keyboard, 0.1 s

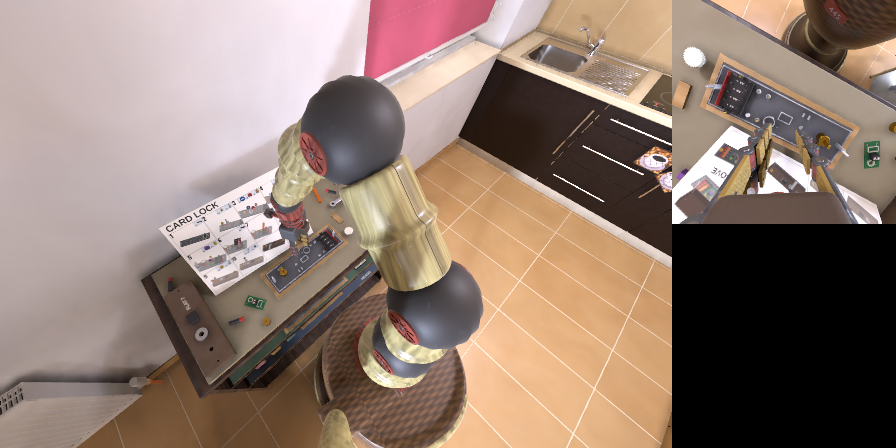R -128 795 412, 0 100 0, -31 0 -95, 38. Base. Camera 901, 0 84 54, 100 0 0

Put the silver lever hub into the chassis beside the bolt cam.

> d13 r2 w19
